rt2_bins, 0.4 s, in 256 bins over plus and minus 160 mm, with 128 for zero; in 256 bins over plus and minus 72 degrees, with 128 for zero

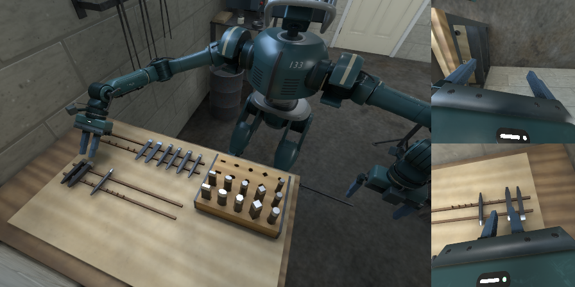R 682 -422 96, 70 14 -70, 25 -97 5, 25. L 379 420 114, 0 0 -100, 0 100 0, 110. Base. Camera 852 190 664, -58 -35 -74, -53 85 1

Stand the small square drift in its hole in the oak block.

0 132 118 116 132 131 123 197 128 128 128 128 128 128 0 128 128 128
